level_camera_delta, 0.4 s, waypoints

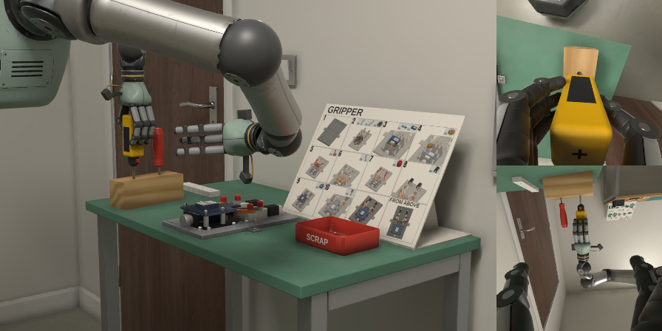R -75 201 1574, -61 10 79, -79 0 -61, 126, tips 0 -76 145, 23 102 129, 0 74 147, -23 102 129. L -297 237 1849, -1 100 -1, -70 0 72, 36, tips 0 28 144, 23 -25 146, 0 -26 146, -23 -22 146. Base. Camera 414, 0 17 99, 100 0 0

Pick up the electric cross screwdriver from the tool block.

R500500500500500500500t500501500i500500500m500499500r500500500 L503427496500502500485t500473490i500514496m500515496r500514495 B500500500
